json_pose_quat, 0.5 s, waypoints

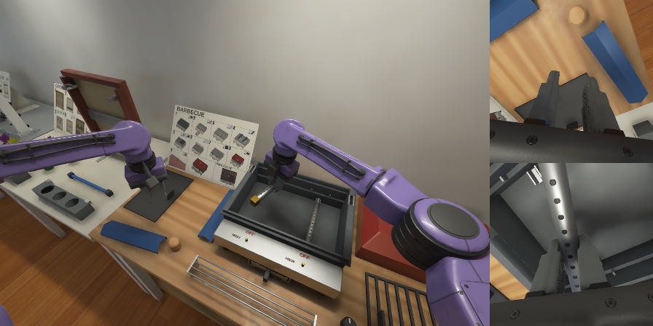R 611 21 942, 5 9 -99, -55 -83 -10, 20. L 466 364 964, 0 0 -100, -60 80 0, 29. Base. Camera 133 19 1442, 74 17 -65, 22 -98 0
{"right": {"position": [0.611, 0.021, 0.942], "rotation": [0.049, -0.955, 0.291, -0.014], "gripper": 0.020}, "left": {"position": [0.466, 0.364, 0.964], "rotation": [0.000, 0.319, -0.948, 0.000], "gripper": 0.029}, "base": [0.000, 0.000, 0.000]}

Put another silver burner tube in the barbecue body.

{"right": {"position": [0.611, 0.044, 0.880], "rotation": [0.051, -0.993, 0.111, -0.006], "gripper": 0.000}}
